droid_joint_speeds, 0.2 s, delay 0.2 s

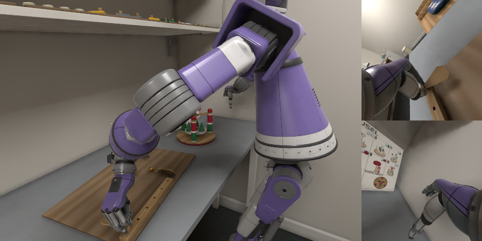R joints -40 99 1 132 -2 -85 133, 329 -458 171, 27 -32 -91, 58 -70 42, 96, tips 15 -12 123, 21 106 124, 4 106 125, -13 107 122. L joints 42 75 -69 98 49 -92 127, 246 499 48, -29 -6 -96, 19 -98 1, 1, tips 16 -34 124, 16 -56 126, 7 -44 71, -10 -40 63. Torso joints 521. Base. Camera -139 780 501, 53 -78 -33, -84 -55 -4

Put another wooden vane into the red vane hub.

[0.00, 0.00, 0.00, 0.00, 0.00, 0.00, 0.00, 0.00, 0.000, 0.000, 0.000, 0.000, 0.000, 0.000, 0.000, 0.000, 0.000, 0.000, 0.000, 0.000, 0.07, 0.14, 0.08, 0.29, 0.04, -0.18, -0.02, 1.00, 0.000, 0.000, 0.000, 0.000, 0.000, 0.000, 0.000, 0.000, -0.009, 0.000, 0.000, -0.008, 0.000, 0.000, 0.000, 0.00]
